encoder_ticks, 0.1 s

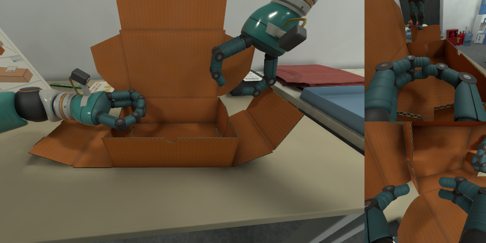R joints 75 57 -59 100 90 -69 -34, 496 -103 136, 8 40 -91, -2 92 40, 47, tips 0 -35 132, 12 30 131, -12 29 131. L joints 39 41 -35 74 140 -64 -17, 476 80 92, 1 -100 -7, -99 0 -15, 0, tips 0 3 125, 12 -1 128, -12 -1 128. Torso joints 470. Base. Head 0 35. Camera 196 0 258, 82 0 -57, 0 -100 0
2896,2693,1374,3191,3070,1260,1663,47,0,-35,132,12,30,131,-12,29,131,2495,2516,1653,2895,3639,1318,1854,0,0,3,125,12,-1,128,-12,-1,128,470,0,0,2048,2049,2445

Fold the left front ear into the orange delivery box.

2876,2772,1401,3185,3183,1228,1566,44,0,-31,129,12,30,131,-12,30,131,2491,2509,1654,2885,3641,1313,1845,0,0,-5,120,12,6,123,-12,8,124,471,0,0,2048,2049,2445
